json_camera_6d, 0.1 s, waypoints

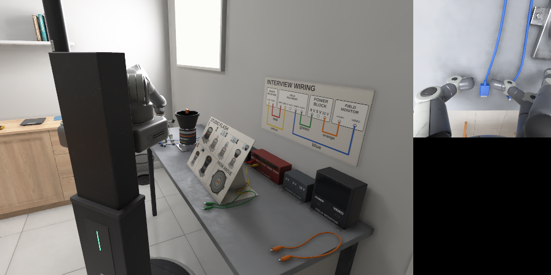R -305 32 1644, 6 96 28, 47 22 -85, 30, tips 0 -27 158, 30 125 157, 0 26 160, -30 125 157. Base. Camera 579, 1 -94 -33
{"arm": {"position": [-0.305, 0.032, 1.644], "rotation": [0.880, -0.178, 0.440, 0.471, 0.218, -0.855], "gripper": 0.030, "thumb": [0.000, -0.027, 0.158], "index": [0.030, 0.125, 0.157], "middle": [0.000, 0.026, 0.160], "ring": [-0.030, 0.125, 0.157]}, "base": [0.000, 0.000, 0.000]}

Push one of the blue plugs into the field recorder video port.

{"arm": {"position": [-0.305, 0.031, 1.644], "rotation": [0.880, -0.178, 0.440, 0.471, 0.218, -0.855], "gripper": 0.023, "thumb": [0.000, -0.024, 0.157], "index": [0.030, 0.125, 0.157], "middle": [0.000, 0.022, 0.160], "ring": [-0.030, 0.124, 0.156]}, "base": [0.000, 0.000, 0.001]}
